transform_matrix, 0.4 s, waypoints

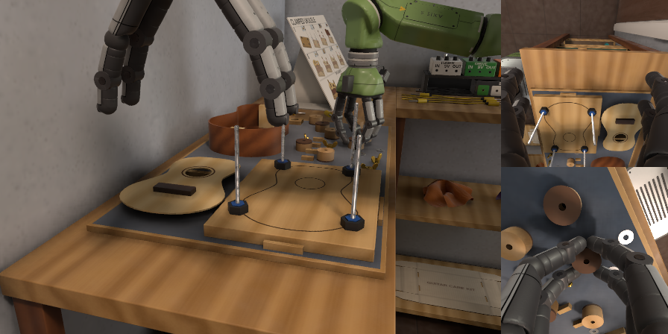R 380 -195 32, 0 0 -100, -85 52 0, 0, tips 19 -5 147, 18 10 148, -18 18 147, -18 -11 148. L 476 394 221, 0 0 -100, 100 1 0, 126, tips 18 74 147, 18 -74 147, -18 -74 147, -18 74 147. Base. Camera 324 726 293, 28 -90 -34, -95 -30 0
right matrix: -0.519 -0.855 0.001 0.380 -0.855 0.519 0.001 -0.195 -0.002 0.000 -1.000 0.032; gripper: 0.000; thumb: 0.019 -0.005 0.147; index: 0.018 0.010 0.148; middle: -0.018 0.018 0.147; ring: -0.018 -0.011 0.148
left matrix: -0.007 1.000 -0.001 0.476 1.000 0.007 0.000 0.394 0.000 -0.001 -1.000 0.221; gripper: 0.126; thumb: 0.018 0.074 0.147; index: 0.018 -0.074 0.147; middle: -0.018 -0.074 0.147; ring: -0.018 0.074 0.147
base: 0.000 0.000 0.000

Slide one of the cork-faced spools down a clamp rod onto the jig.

right matrix: -0.519 -0.855 0.001 0.384 -0.855 0.519 0.001 -0.182 -0.001 -0.001 -1.000 0.058; thumb: 0.018 0.002 0.144; index: 0.018 -0.004 0.142; middle: -0.018 0.007 0.143; ring: -0.018 0.001 0.143
left matrix: -0.007 1.000 -0.001 0.476 1.000 0.007 0.000 0.395 0.000 -0.001 -1.000 0.221
